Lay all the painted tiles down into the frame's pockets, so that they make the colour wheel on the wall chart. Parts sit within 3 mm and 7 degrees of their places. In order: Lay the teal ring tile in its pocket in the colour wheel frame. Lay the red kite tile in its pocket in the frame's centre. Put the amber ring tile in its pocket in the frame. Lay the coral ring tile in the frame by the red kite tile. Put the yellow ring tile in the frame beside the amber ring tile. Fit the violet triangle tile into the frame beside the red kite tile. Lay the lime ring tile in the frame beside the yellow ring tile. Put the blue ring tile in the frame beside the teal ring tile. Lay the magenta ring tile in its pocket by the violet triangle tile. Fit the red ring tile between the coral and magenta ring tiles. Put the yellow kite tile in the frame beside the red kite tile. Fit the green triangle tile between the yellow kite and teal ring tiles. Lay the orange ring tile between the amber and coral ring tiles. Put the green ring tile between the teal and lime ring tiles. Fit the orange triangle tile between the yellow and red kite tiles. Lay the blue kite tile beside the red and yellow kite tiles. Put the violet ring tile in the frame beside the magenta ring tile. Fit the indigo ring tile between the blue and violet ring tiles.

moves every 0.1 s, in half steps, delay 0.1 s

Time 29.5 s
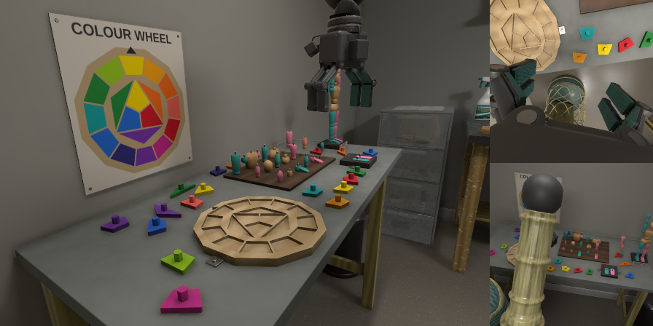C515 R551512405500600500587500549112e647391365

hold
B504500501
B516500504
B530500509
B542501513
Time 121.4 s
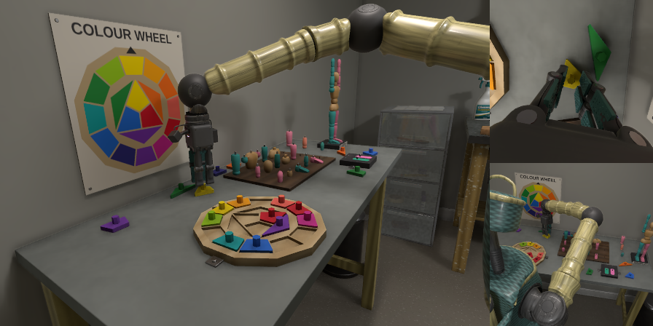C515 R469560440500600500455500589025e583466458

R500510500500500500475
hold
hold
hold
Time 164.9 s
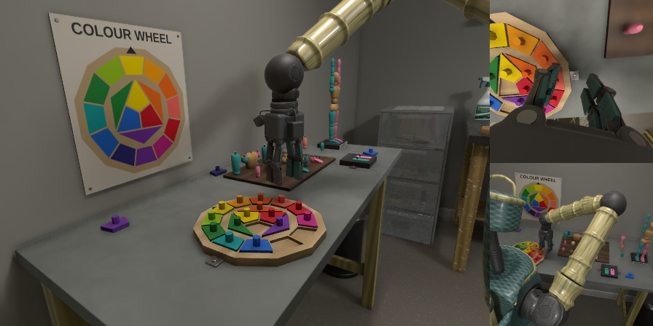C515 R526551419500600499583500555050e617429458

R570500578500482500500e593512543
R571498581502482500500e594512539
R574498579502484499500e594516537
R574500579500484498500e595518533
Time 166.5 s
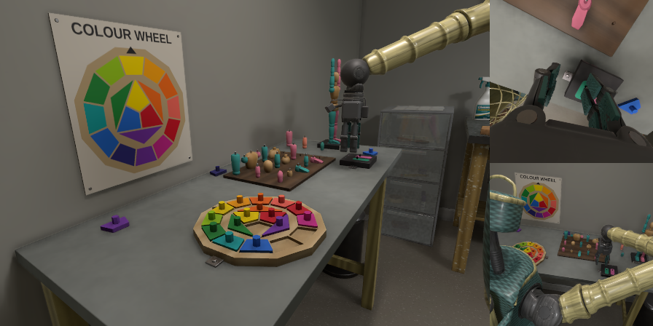C515 R590551490500600499545501589050e700451477

R569500580502482500500e564532489
R570500578502484500500e561530488
R570498578502484499500e554530488
R568498578502484499500e548528489
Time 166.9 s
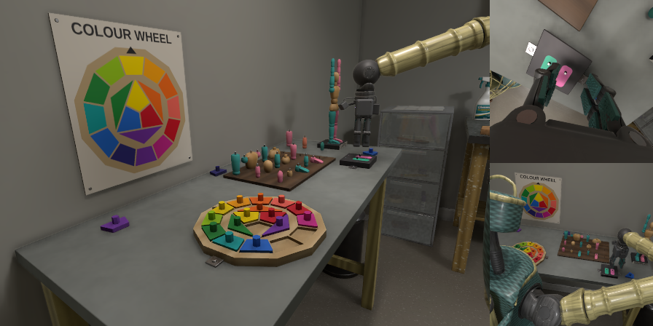C515 R606551508499600499533501594050e715458475

R561500570500486498500e537524490
R552500558500488498500e529520492
R535504541502492499500
R524508528502496499500
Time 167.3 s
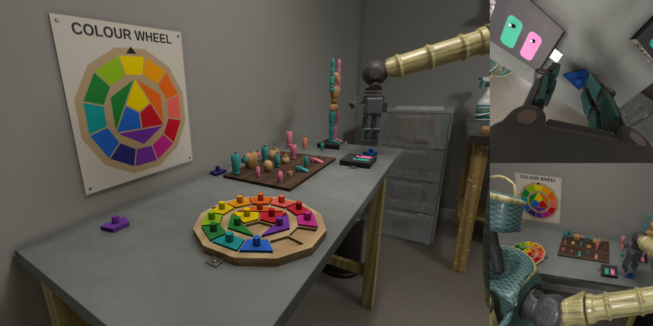C515 R619552522500600499523501597050e725464473

R513514513
R505518505500498500500
R498516501
R496510499
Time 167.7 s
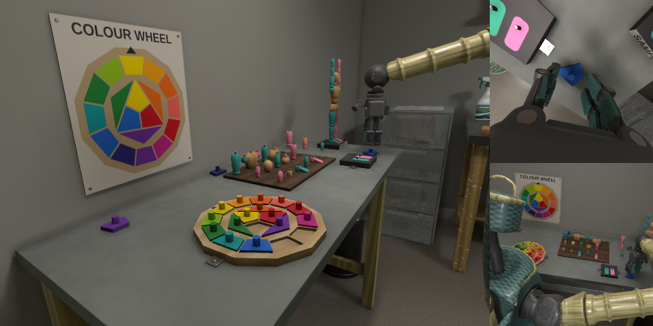C515 R622555525500600499521501598050e726466473

R498504500
hold
hold
hold
hold
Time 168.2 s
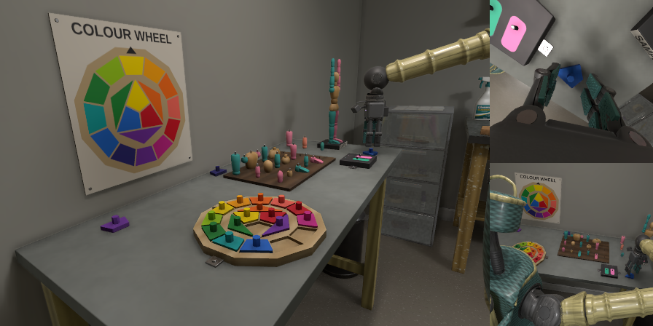C515 R622556525500600500521500598050e725466473

R499498498
hold
R499498498
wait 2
R500508498500500500475
R502518499
R502524499
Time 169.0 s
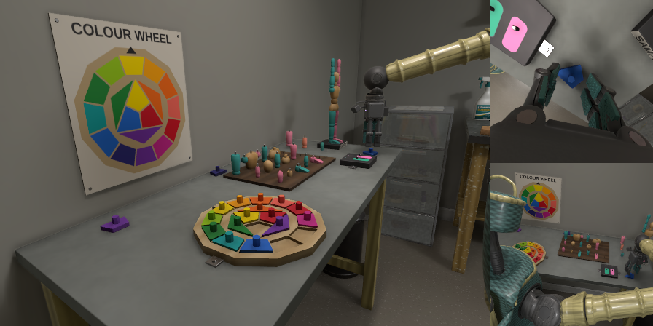C515 R622557525500600500521500598050e725466473

R500524498
R498516500e501512504
R498508500e501508502
hold
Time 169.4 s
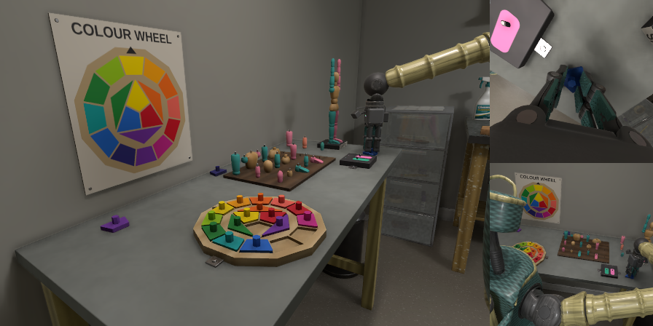C515 R622562525500600500521500598025e725468474

hold
R500500498500502500475
hold
hold
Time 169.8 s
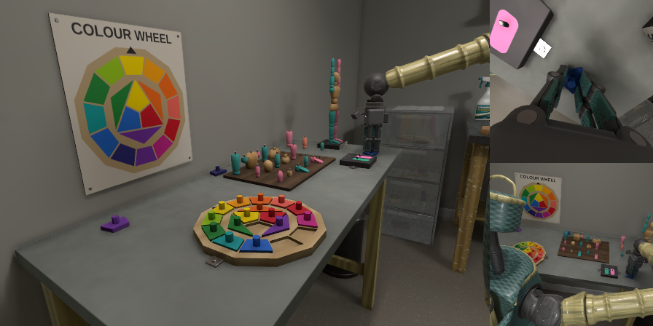C515 R622562525500600500522500598013e725468474

R498498500
R498496500
R498484500
R499468498
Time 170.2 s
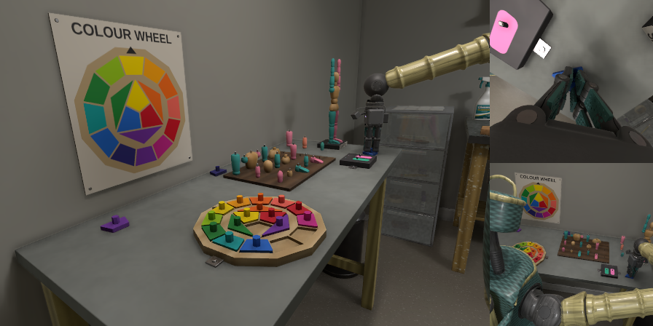C515 R622562525500600500522500598008e725468474

R489456485
R478452472500498500500
R466458455e490480498
R451466439500498498500e483480502
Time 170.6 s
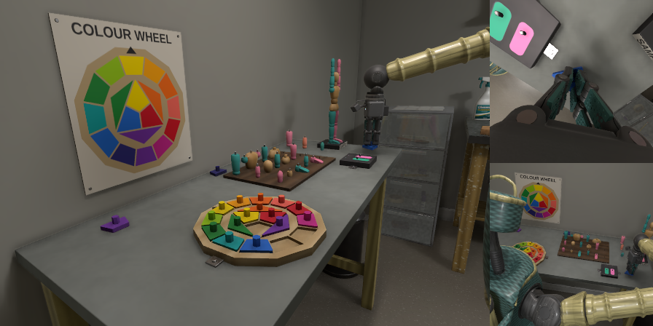C515 R620554522500600500521500598008e725465473

R440480426
R436494417500498500500
R431500411e456472510
R431500411498498501500e448474512
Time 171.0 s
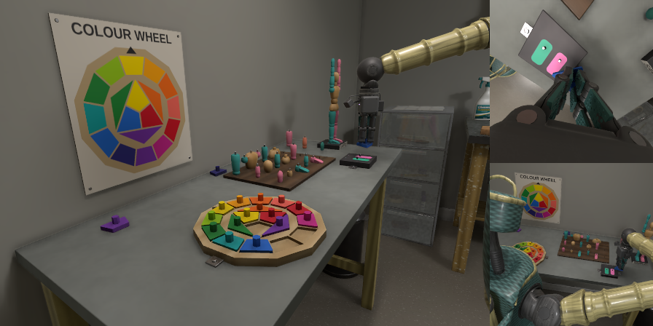C515 R607549507501600501520499598008e719459474

R430500413e441472513
R428500413500498502500e436470511
R427498411500496502500e430470510
R429498411e424470509
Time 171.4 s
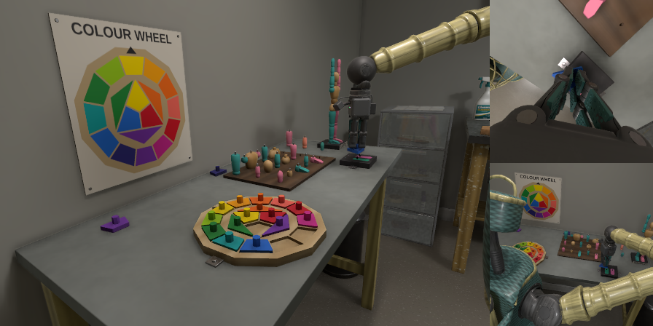C515 R592549487500600501519499598008e705452476

R431500411498498500500e420472508
R431502411e414472506
R428500413500498502500e413472502
R429498411500496502500e410474499
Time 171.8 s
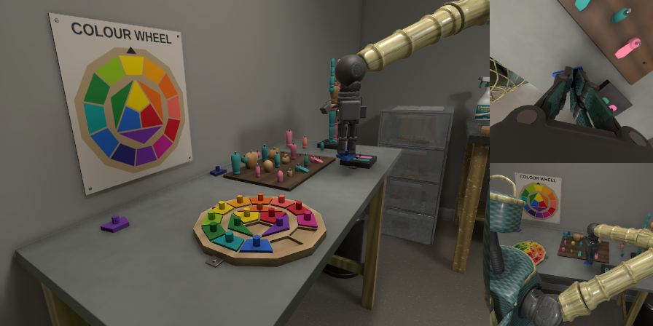C515 R577549468501600500517499599008e687445478

R429500411e406476496
R428500413498498501500e403478491
R430500413e402480487
R428498413500498502500e401482483
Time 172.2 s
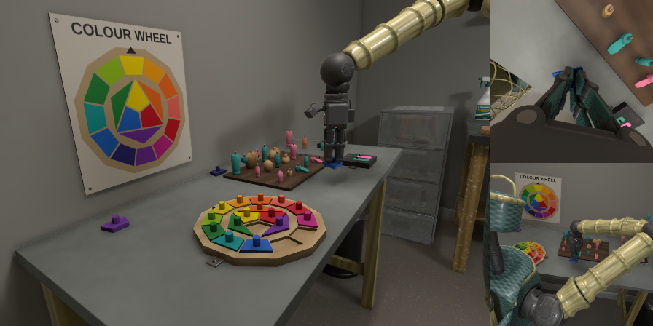C515 R561549448501600500515500599008e665439476

R428498413e400484480
R429500411498498501500e399486476
R429500411498496501500e400488472
R430500413e401492466
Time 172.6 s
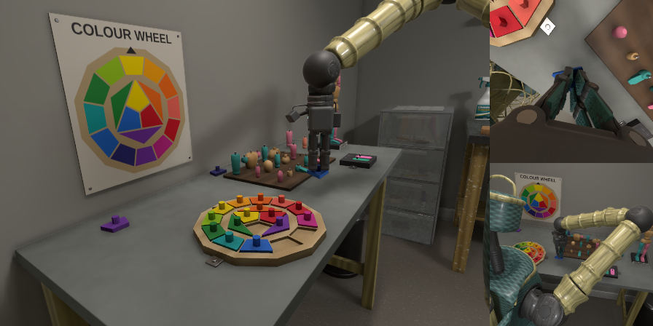C515 R545549429501600500513500599008e643434471

R430500413500498502500e404494463
R428498413500498502500e405498459
R428498413500498500500e405500457
R428500413e408502453
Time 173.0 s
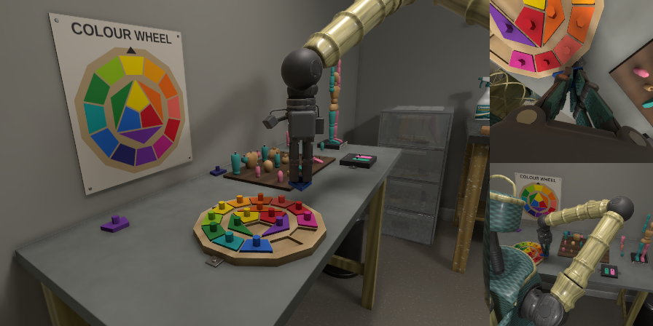C515 R530549409500600500511500599008e621433463

R430500413500498502500e411502450
R432500414500496502500e418504449
R442500426e431506455
R452502441e445508462
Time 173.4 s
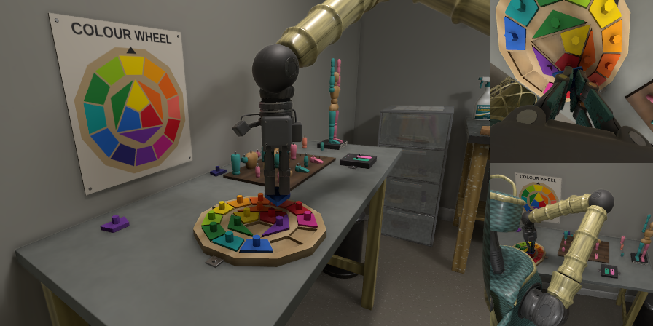C515 R515549390501600501509499600008e600433451

R465506459
R478512472
R487520485
R494524492
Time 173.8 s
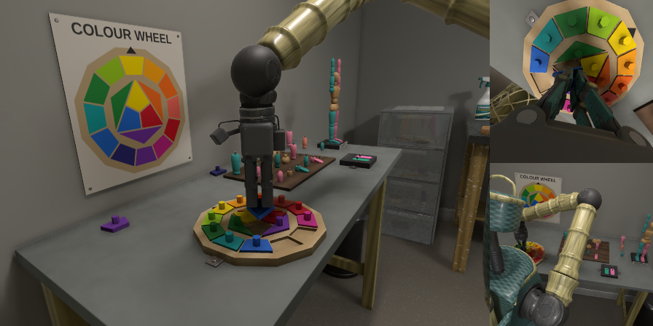C515 R506551380501600500509499600008e590435444

R499520498
R500512500
hold
hold
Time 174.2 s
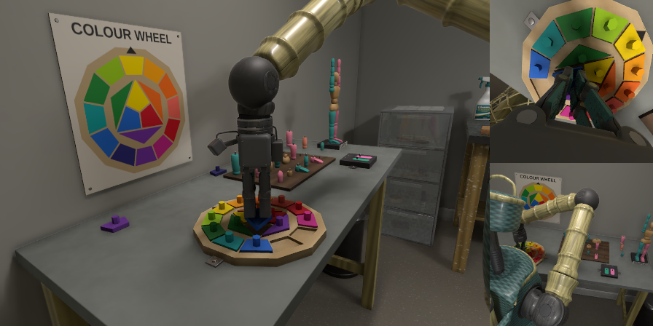C515 R506555379500600500509500600008e587436443

R500500500500498500500
hold
R501500502
hold
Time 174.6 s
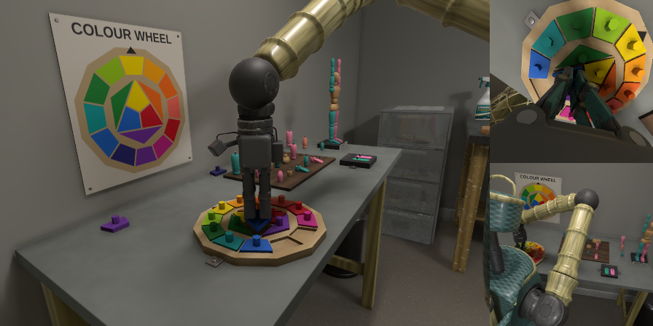C515 R506555379500600500508500600008e587437443

R500506500
R498514500e495512505
R500516500
R500514500
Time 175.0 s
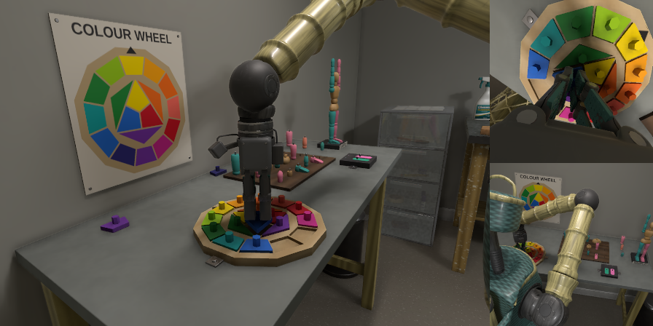C515 R506557379500600500508500600008e587438444

R500512498
R500512500
hold
hold
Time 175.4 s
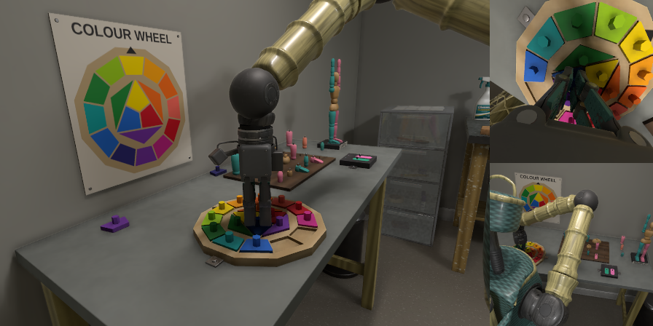C515 R506560379500600500508500600008e586439444

R500500498
hold
hold
hold
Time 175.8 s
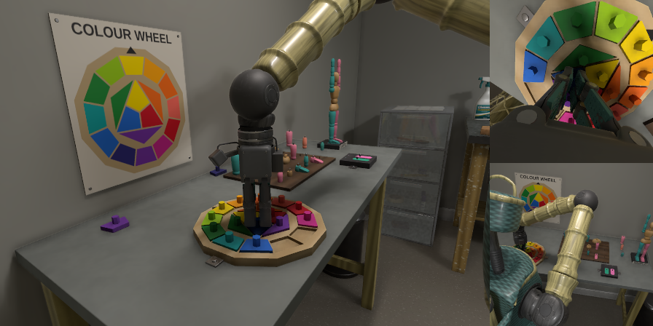C515 R506560379500600500508500600008e586439444

R502502500
hold
hold
R500502500498500500514
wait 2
R500500500
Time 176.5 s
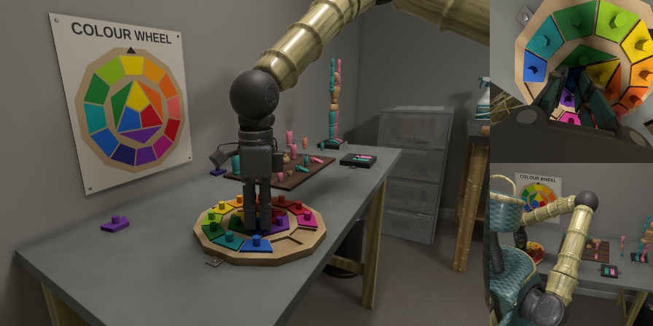C515 R506560379500600499508501600022e586440444

R500496500
R500484500
R498470500
R487458503e512488501
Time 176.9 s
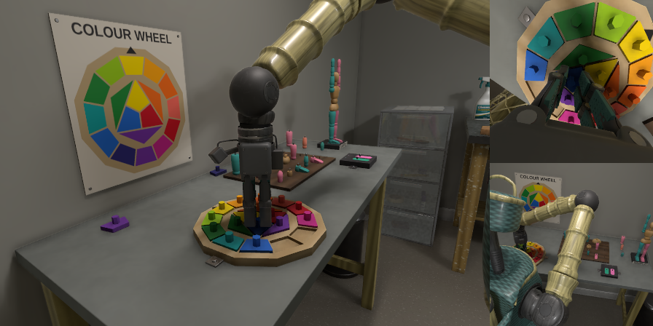C515 R506558379500600499508501600022e586439444

R476456505500502502500e507496504
R481472504e505514515
Re499534529
Re498546534
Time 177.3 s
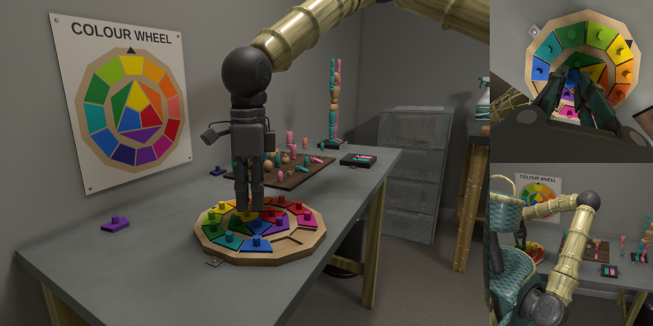C515 R502551380500600499509501600022e588438446

Re498548533
R500500500e498552533
Re499550531
R496500501502500500528e496550526
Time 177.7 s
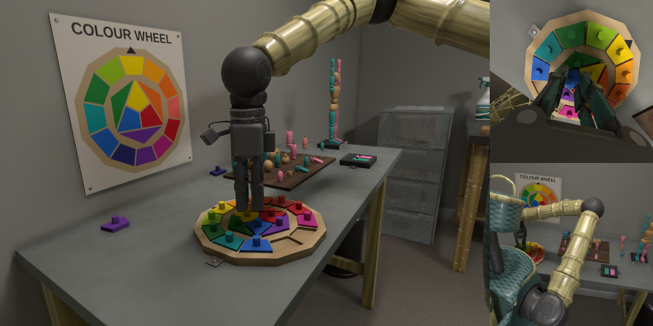C515 R502550380500600499509501600022e588449453

R470500505500500502500e487540511
R438500510499500504500e475528494
R417500511499502506500e467524484
R408500515499502506500e462526479
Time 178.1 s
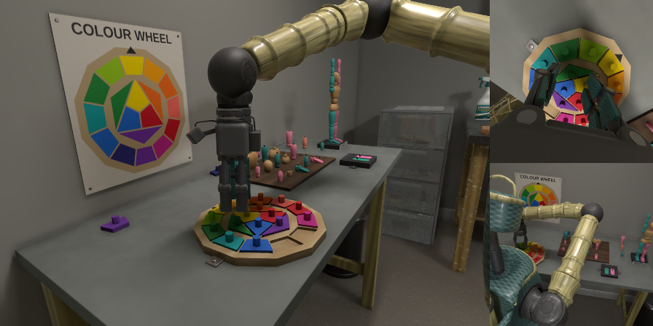C515 R493551381498600499509501600050e585458456

R405500518499502506500e462526477
R405500518498502508500e461528474
R404500516498502508500e459528472
R402500516498502508500e456530467
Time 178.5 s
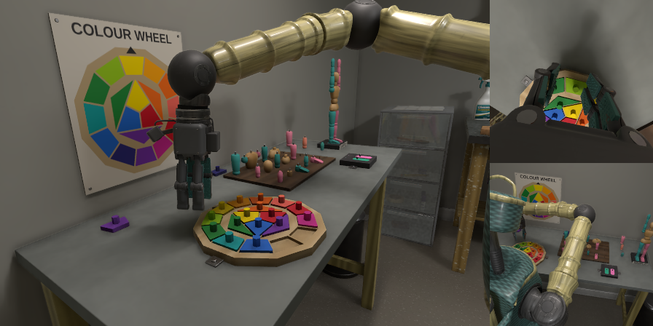C515 R472550385494600497511504599050e576464450

R402500516498502508500e456542469
R404500516498502508500e456550469
R404500516498502508500e456542461
R406500515498502508500e456532452
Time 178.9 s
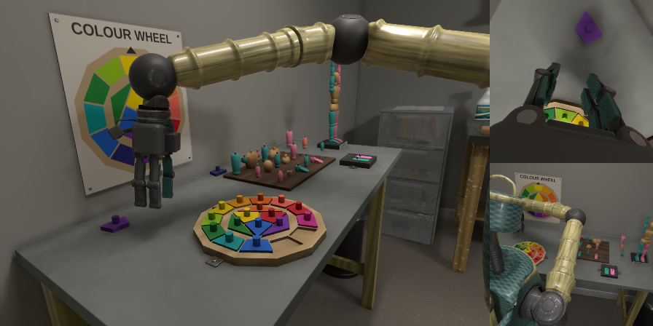C515 R448550389489599495512507599050e564476441

R414500514498502508500e460528453
R427502513e465530457
R446506510501500506500
R464512504
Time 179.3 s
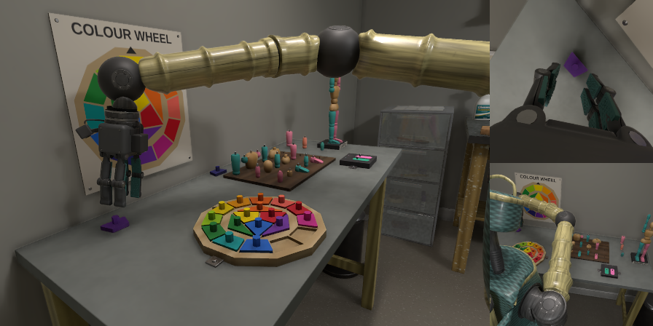C515 R433551392486599493513508599050e557481433

R481514504
R491518502500502502500
R496516501
R498512500
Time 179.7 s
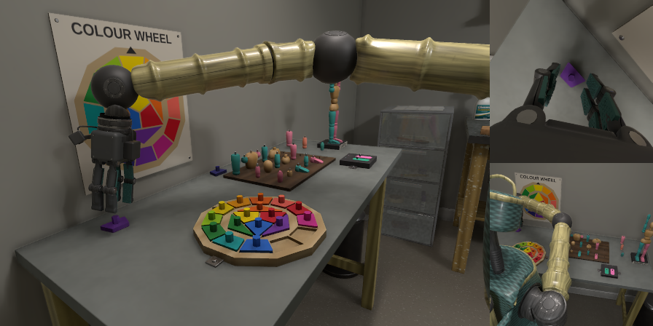C515 R429555393485599493513509599050e554484429

R500506498
hold
hold
hold
R500508500500498500475
